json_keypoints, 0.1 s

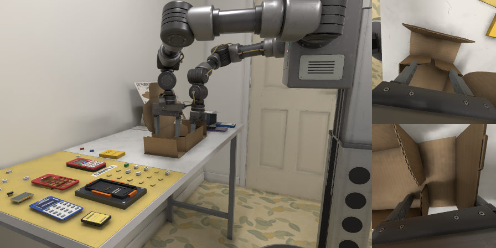R 515 -123 16, 4 6 -100, 5 -100 -6, 110. L 563 123 78, 2 0 -100, 100 -6 2, 79. Base. Camera 185 1013 308, 31 -93 -20, -95 -32 0
{"right": {"points": [509.7, -130.4, 135.9, 511.3, -58.4, 20.0, 517.8, -187.9, 12.4]}, "left": {"points": [561.0, 123.1, 198.0, 612.7, 119.7, 78.9, 513.8, 125.8, 77.0]}, "base": [0.0, 0.0, 0.000]}

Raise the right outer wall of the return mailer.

{"right": {"points": [497.2, -128.5, 137.9, 511.2, -55.9, 23.3, 518.5, -185.2, 15.7]}, "left": {"points": [562.9, 124.3, 184.9, 612.9, 121.3, 64.9, 513.3, 127.5, 64.8]}, "base": [0.2, 0.0, 0.000]}
